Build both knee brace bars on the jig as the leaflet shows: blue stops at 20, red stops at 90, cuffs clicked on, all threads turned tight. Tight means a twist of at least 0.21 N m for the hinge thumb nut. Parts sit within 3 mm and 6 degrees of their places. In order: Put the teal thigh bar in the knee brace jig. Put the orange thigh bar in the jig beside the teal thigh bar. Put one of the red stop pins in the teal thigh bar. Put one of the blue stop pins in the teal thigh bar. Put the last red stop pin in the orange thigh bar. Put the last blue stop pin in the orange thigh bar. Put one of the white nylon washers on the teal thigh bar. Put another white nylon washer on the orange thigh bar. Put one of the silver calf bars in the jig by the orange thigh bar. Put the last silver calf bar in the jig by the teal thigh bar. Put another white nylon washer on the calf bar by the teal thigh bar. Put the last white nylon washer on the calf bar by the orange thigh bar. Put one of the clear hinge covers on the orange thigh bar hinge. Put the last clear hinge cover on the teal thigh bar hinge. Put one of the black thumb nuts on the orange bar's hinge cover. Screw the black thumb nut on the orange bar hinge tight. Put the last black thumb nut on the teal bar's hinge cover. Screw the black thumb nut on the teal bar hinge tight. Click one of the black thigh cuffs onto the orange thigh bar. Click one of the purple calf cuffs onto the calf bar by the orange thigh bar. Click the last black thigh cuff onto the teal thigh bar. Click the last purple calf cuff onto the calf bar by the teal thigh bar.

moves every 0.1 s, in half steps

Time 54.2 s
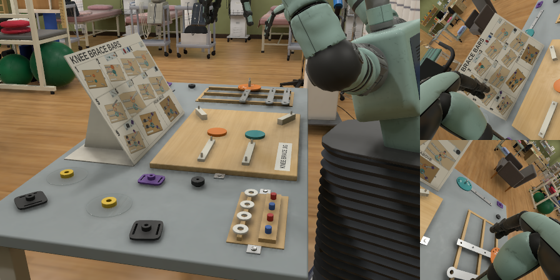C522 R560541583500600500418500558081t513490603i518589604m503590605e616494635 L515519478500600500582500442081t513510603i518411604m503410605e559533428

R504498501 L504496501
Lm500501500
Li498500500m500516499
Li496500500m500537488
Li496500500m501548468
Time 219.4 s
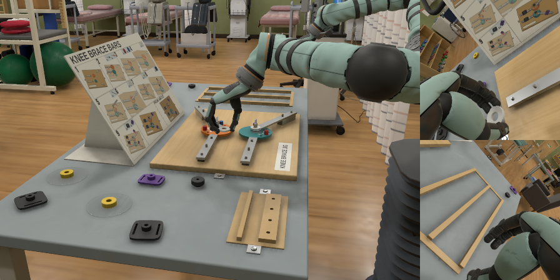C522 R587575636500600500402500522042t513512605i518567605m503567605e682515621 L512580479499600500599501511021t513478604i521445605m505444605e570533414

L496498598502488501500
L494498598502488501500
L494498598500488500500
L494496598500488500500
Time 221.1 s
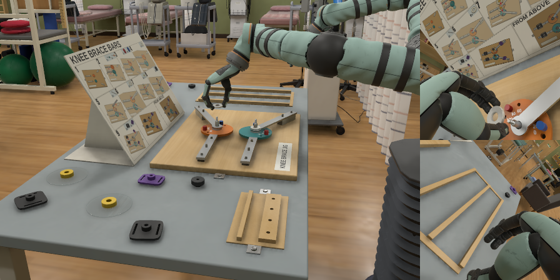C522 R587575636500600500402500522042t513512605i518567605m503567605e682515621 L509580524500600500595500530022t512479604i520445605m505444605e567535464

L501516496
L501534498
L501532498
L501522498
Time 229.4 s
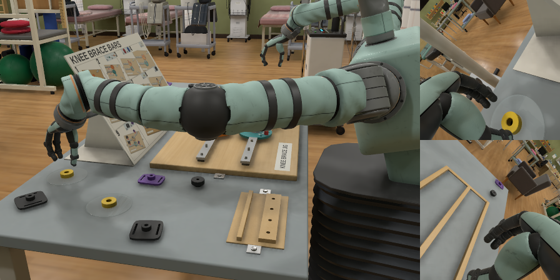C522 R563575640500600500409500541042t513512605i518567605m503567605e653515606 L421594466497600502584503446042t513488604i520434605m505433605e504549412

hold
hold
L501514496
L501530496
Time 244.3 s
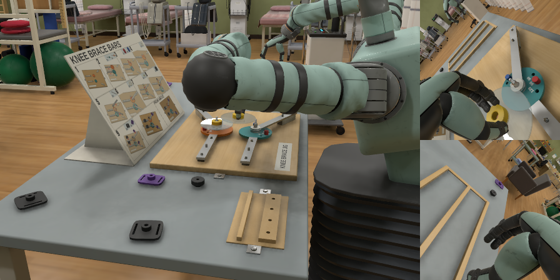C522 R563575640500600500409500541042t513512605i518567605m503567605e653515606 L525580507499600500480500402023t513477605i520442605m505441605e505536411

L566498563501534498500t501484495e469508591
L554498552501528498500
L538496535502520501500
L519496515502510501500t500486496i499507498m501506498
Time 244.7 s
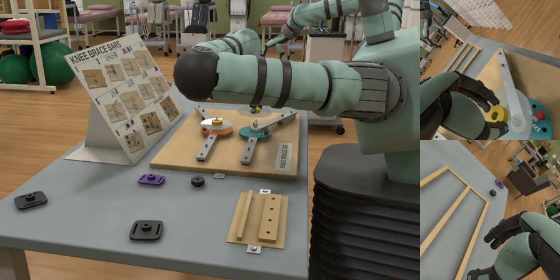C522 R563575640500600500409500541042t513512605i518567605m503567605e653515606 L535580518500600500462500407023t513477604i520442605m505441605e500536428

Lt500488497
L501498496t500489497i499506499m500505499
hold
hold
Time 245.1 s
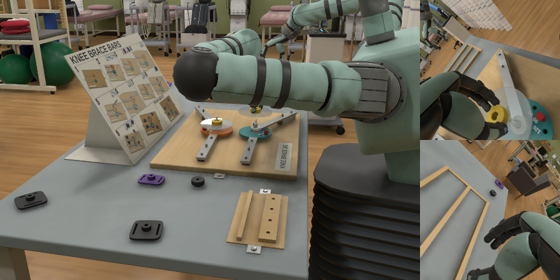C522 R563575640500600500409500541042t513512605i518567605m503567605e653515606 L535580518500600500462500408023t512477605i520442606m505440605e500537428

hold
hold
L501498498
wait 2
L502510499
L505524497
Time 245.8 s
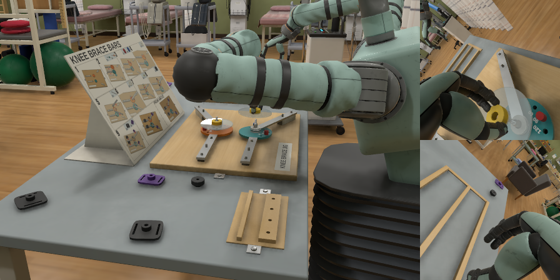C522 R563575640500600500409500541042t513512605i518567605m503567605e653515606 L535582518500600500462500407023t512477605i520442606m505440605e500538429

L503524497
L501518496
L501516496t502489497i499506498m500506498
L502520499
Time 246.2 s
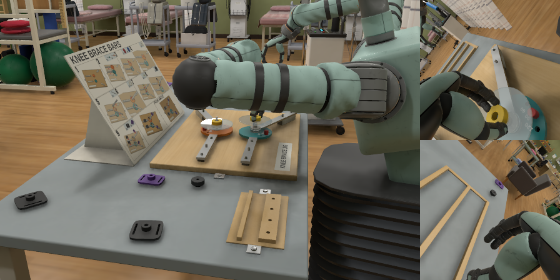C522 R563575640500600500409500541042t513512605i518567605m503567605e653515606 L535587518500600500462500407023t512477605i520442605m505440605e500541429

L502520499
L501520498
L501512498t502487497
hold
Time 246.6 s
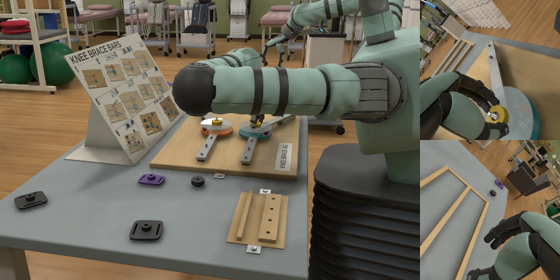C522 R563575640500600500409500541042t513512605i518567605m503567605e653515606 L535591518500600500462500407023t512478605i520443605m505442605e499544429

Lt502485497i499506499
L501500498t502484496i499507499m500506499
L501498498t502482495i498508498m500506498
Lm500507498
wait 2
Lt501485496i499507498m500506498
Lt501494498i500503499m500502499
Lt500501500i500499500m500499500
Lt500501500i500499500
Lt500502500i500498500m500498500
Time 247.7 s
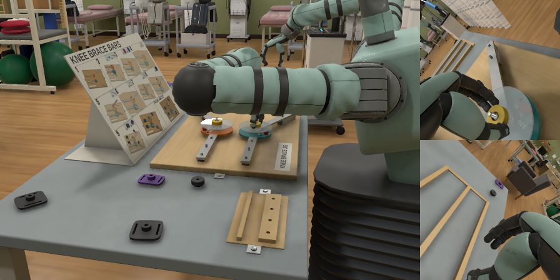C522 R563575640500600500409500541042t513512605i518567605m503567605e653515606 L535591518500600500462500407026t512480605i520441605m505441605e499544429

Lt500502500i500498500m500497500
Lt500505500i500495500m500495500
Lt500507500i500495500
Li500495500m500499500
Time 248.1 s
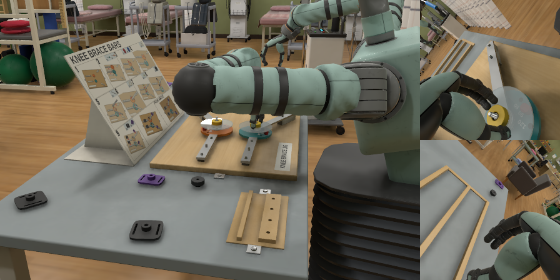C522 R563575640500600500409500541042t513512605i518567605m503567605e653515606 L535591518500600500462500407035t512484605i520437605m505436605e499544429

Lt500505499i500496500
L501496498i500498500
L501478498i500500501
L501456496t500499500i500502500
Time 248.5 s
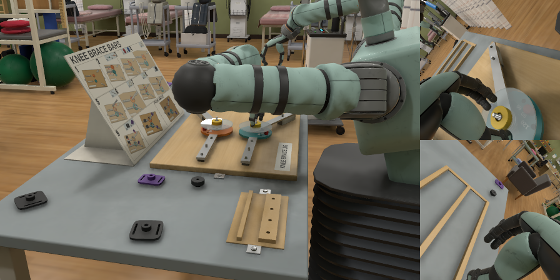C522 R563575640500600500409500541042t513512605i518567605m503567605e653515606 L535588518500600500462500407039t512488604i520434606m505437605e500542429

L494448484500498500500
L484450469500494500500t500501501i500499500m500497501
L470464449501488498500
L459484427501484498500
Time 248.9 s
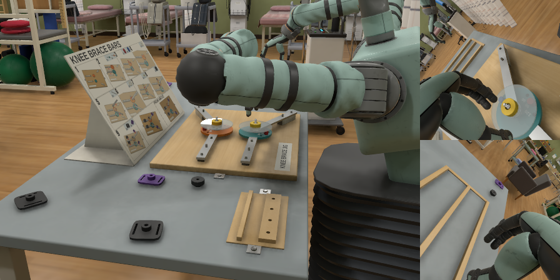C522 R563575640500600500409500541042t513512605i518567605m503567605e653515606 L530579510500600501468501405041t512488605i520434606m505434606e502536420

L452494415500482500500
L449498412498480499500i500499500
L448500409498478499500
L448500409498478499500
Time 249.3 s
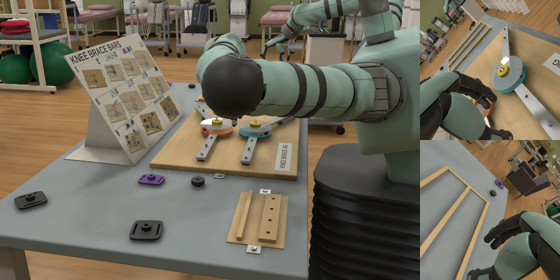C522 R563575640500600500409500541042t513512605i518567605m503567605e653515606 L520579493500600501482501402042t512489605i520434606m505434606e513534397

L448498409498480499500
L446498409498480501500
L446498409498480501500
L448500409498480499500
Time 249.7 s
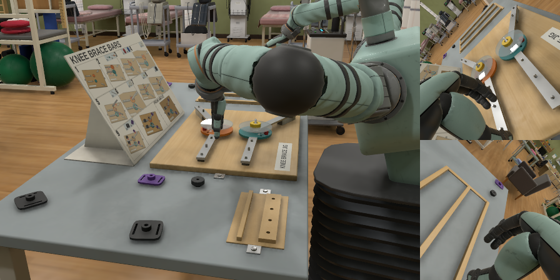C522 R563575640500600500409500541042t513512605i518567605m503567605e653515606 L507579470500600501499501400042t512489605i520433606m505434606e530529381

L450504414498480499500
L453512421498482499500
L465532439498486499500
L478554459499490502500
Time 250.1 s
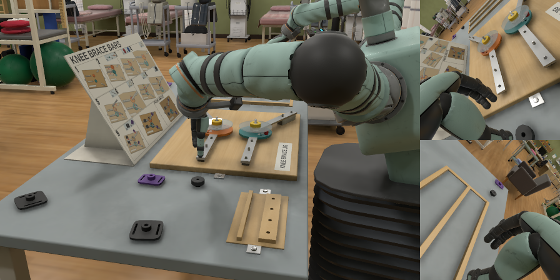C522 R563575640500600500409500541042t513512605i518567605m503567605e653516606 L498585455501600500512500401042t512489605i520433606m505434606e541524376

L489558478499494502500
L498548493
L502528499
hold
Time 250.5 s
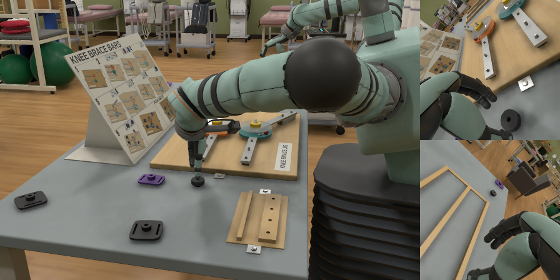C522 R563575640500600500409500541042t513512605i518567605m503567605e653516606 L497594454500600500513500401042t512489605i520433606m505434606e540526376

hold
hold
L502514501
L502530501
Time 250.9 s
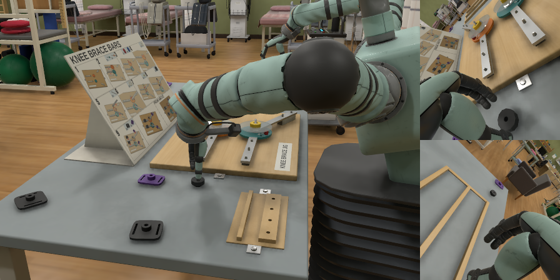C522 R563575640500600500409500541042t513512605i518567605m503567605e653515606 L497597454500600500513500401042t512489605i520433606m505434606e539526376

L502530499
L502524499
L502512499
L502502499
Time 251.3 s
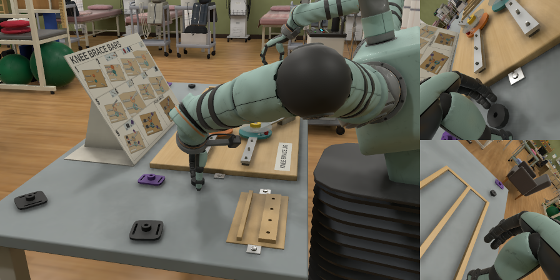C522 R563575640500600500409500541042t513512605i518567605m503567605e653516606 L497601454500600500513500401042t512489605i520433606m505434606e537528376

hold
Lt500497500i500503500m500504500
Lt500494500i500505500m500506500
Li500505500
Lt500495500i500506500m500506500
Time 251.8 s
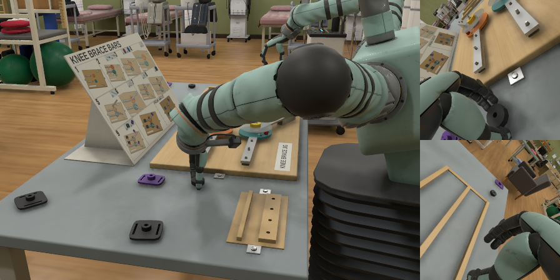C522 R563575640500600500409500541042t513512605i518567605m503567605e653516606 L497601454500600500513500401033t512484605i520438606m505439606e537528377

Lt500495500i500506500m500506500
Lt500495500i500506500m500506500
Lt500495500i500506500m500506500
Lt500500499i500506499m500501499
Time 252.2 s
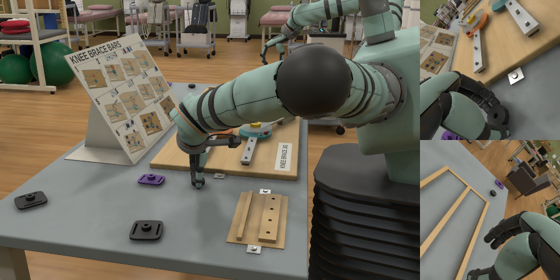C522 R563575640500600500409500541042t513512605i518567605m503567605e653516606 L497601454500600500513500401025t512482605i520444606m505444606e537528376

Lt501493498i500503499m500504498
Lt501485496i499505498m500506497
L502494499t502479495i499506498m500508497
L502472499t502481495
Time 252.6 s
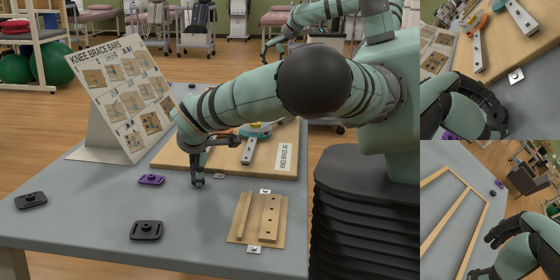C522 R563575640500600500409500541042t513512605i518567605m503567605e653516606 L497600454500600500513500401023t513480604i520444605m505444605e538528376

L501448502i499507498
L504426509498496499500m500509497
L506412522500490500500
L508424539500482500500
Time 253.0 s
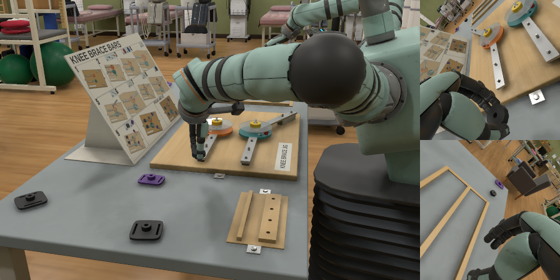C522 R563575640500600500409500541042t513512605i518567605m503567605e653515606 L498584457500600499519500402023t513480604i520444605m506444606e541524376

L512448557500476500500
L514472572500470500500
L516490581500464500500e431528535
L517498583502462501500e423528550
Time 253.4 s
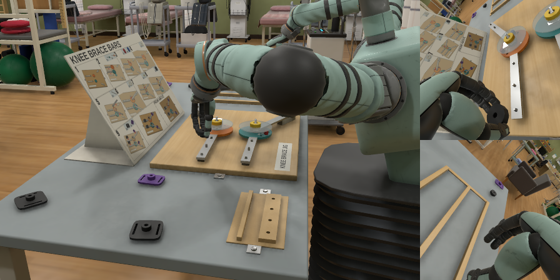C522 R563575640500600500409500541042t513512605i518567605m503567605e652515606 L500579474500600498542499409023t513480604i520444605m506444606e531528381

L517498583502464501500
L517498585502464501500
L517498585502464501500
L519500584502464501500
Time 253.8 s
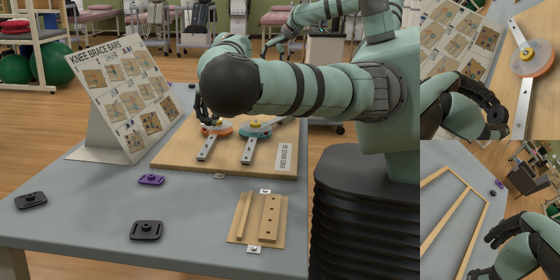C522 R563575640500600500409500541042t513512605i518567605m503567605e653515606 L504579493501600499565499424023t513480604i520444605m506444606e512534398

L519500584501462502500
L517500583499462502500
L518500581500464500500
L518500579500466500500
